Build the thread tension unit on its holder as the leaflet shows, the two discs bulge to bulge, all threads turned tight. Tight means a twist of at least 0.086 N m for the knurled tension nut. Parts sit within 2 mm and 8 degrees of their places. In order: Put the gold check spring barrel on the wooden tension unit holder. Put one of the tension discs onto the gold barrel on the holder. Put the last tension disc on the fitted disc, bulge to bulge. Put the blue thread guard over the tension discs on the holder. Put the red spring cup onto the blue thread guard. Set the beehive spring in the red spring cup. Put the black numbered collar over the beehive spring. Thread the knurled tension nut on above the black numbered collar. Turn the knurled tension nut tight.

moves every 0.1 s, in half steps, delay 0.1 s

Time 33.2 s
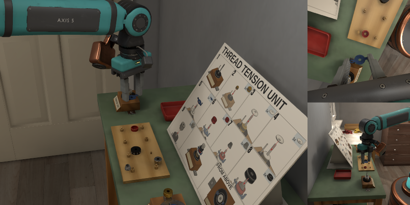C531 R485633484500600500431500427041

R487488559500448500500
R487490559500448500500
R487490559502448500500
R487494559502448500500
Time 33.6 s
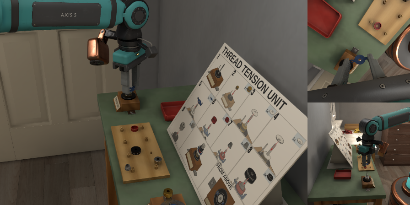C531 R483631493500600500455500411041

R488498557500450500500
R490502553500450500500
R488502549500450500500
R491504543502448500500
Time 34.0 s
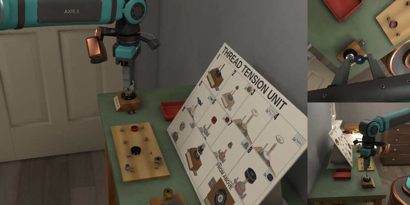C531 R481632503500600500484500401041

R492504537502448500500
R493506529500450500500
R494504521500456500500
R494502515500464498500
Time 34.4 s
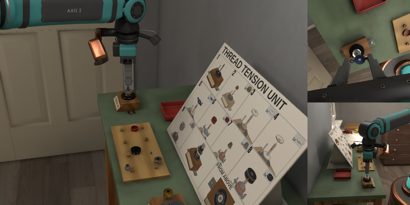C531 R481633508500600500509500400041

R495500509500476498500
hold
R498498502500494500500
hold
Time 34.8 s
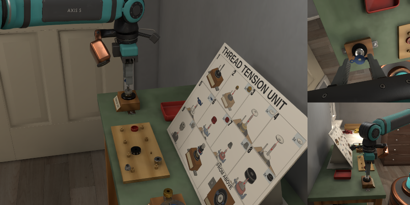C531 R480633510501600500522500402041

hold
hold
R498502498
R498506496
R498510496
